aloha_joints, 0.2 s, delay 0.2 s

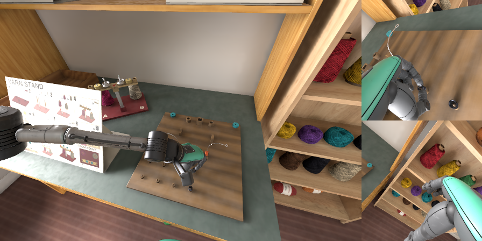R joints 50 91 6 118 98 -101 29, 352 -371 435, 0 1 -100, 100 0 0, 96, tips 15 -12 123, 21 106 124, 4 106 125, -13 107 122, -28 104 102. L joints 77 52 -100 127 41 -47 49, 371 33 23, -6 -6 -100, -73 68 0, 1, tips 17 -34 106, 18 -57 108, 6 -44 67, -10 -41 60, -21 -40 54. Torso joints 270. Base. Head 12 39. Camera 126 18 508, 70 17 -70, 21 -98 -2
[1.338, 0.906, -1.748, 2.214, 0.723, -0.816, 0.853, 0.01, 0.017, -0.034, 0.106, 0.018, -0.057, 0.108, 0.006, -0.044, 0.067, -0.010, -0.041, 0.060, -0.021, -0.040, 0.054, 0.874, 1.595, 0.104, 2.052, 1.706, -1.767, 0.499, 1.00, 0.015, -0.012, 0.123, 0.021, 0.106, 0.124, 0.004, 0.106, 0.125, -0.013, 0.107, 0.122, -0.028, 0.104, 0.102, 0.270, 0.000, 0.000, 0.000, 0.214, 0.675]

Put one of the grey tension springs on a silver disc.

[1.496, 1.012, -1.690, 2.300, 0.958, -0.876, 0.771, 0.00, 0.018, -0.037, 0.105, 0.018, -0.054, 0.107, 0.006, -0.043, 0.067, -0.010, -0.041, 0.060, -0.021, -0.040, 0.054, 0.874, 1.595, 0.104, 2.053, 1.706, -1.767, 0.500, 1.00, 0.015, -0.012, 0.123, 0.021, 0.106, 0.124, 0.004, 0.106, 0.125, -0.013, 0.107, 0.122, -0.028, 0.104, 0.102, 0.271, 0.000, 0.000, 0.000, 0.217, 0.675]
